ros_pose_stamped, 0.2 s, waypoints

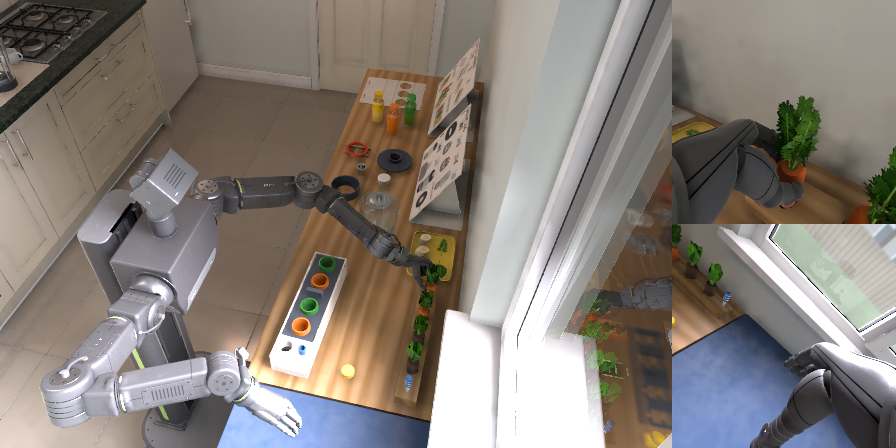R 469 -362 1112, 0 0 -100, 100 0 0, 81, tips 13 -10 103, 18 89 104, 3 90 105, -11 90 102, -24 88 86. L 755 236 938, 50 -50 -71, -70 -71 0, 29, tips 13 -19 105, 20 -60 105, 5 -60 105, -8 -34 51, -17 -33 46. Base. Camera 738 -881 2306, -17 68 -71, 97 24 0
right_pose: {position: {x: 0.4688, y: -0.3617, z: 1.1116}, orientation: {x: -0.707, y: -0.707, z: 0.001, w: 0.001}}
right_gripper: {position: 0.0806}
right_thumb: {thumb_x: 0.0126, thumb_y: -0.0104, thumb_z: 0.1033}
right_index: {index_x: 0.0177, index_y: 0.0890, index_z: 0.1043}
right_middle: {middle_x: 0.0033, middle_y: 0.0896, middle_z: 0.1053}
right_ring: {ring_x: -0.0105, ring_y: 0.0899, ring_z: 0.1022}
right_little: {little_x: -0.0237, little_y: 0.0878, little_z: 0.0858}
left_pose: {position: {x: 0.7553, y: 0.2358, z: 0.9383}, orientation: {x: 0.854, y: -0.351, z: 0.355, w: 0.145}}
left_gripper: {position: 0.0286}
left_thumb: {thumb_x: 0.0128, thumb_y: -0.0185, thumb_z: 0.1045}
left_index: {index_x: 0.0200, index_y: -0.0600, index_z: 0.1052}
left_middle: {middle_x: 0.0054, middle_y: -0.0595, middle_z: 0.1052}
left_ring: {ring_x: -0.0082, ring_y: -0.0335, ring_z: 0.0511}
left_little: {little_x: -0.0172, little_y: -0.0327, little_z: 0.0463}
base: {forward: 0.0000, left: 0.0000, turn_left: 0.000}

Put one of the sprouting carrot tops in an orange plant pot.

right_pose: {position: {x: 0.4683, y: -0.3619, z: 1.1114}, orientation: {x: -0.707, y: -0.707, z: 0.001, w: 0.001}}
left_pose: {position: {x: 0.7470, y: 0.2307, z: 0.9886}, orientation: {x: 0.846, y: -0.370, z: 0.351, w: 0.153}}
left_gripper: {position: 0.0139}
left_thumb: {thumb_x: 0.0132, thumb_y: -0.0278, thumb_z: 0.1031}
left_index: {index_x: 0.0196, index_y: -0.0557, index_z: 0.1044}
left_middle: {middle_x: 0.0053, middle_y: -0.0551, middle_z: 0.1041}
left_ring: {ring_x: -0.0083, ring_y: -0.0336, ring_z: 0.0497}
left_little: {little_x: -0.0173, little_y: -0.0327, little_z: 0.0453}
base: {forward: 0.0000, left: 0.0002, turn_left: 0.000}
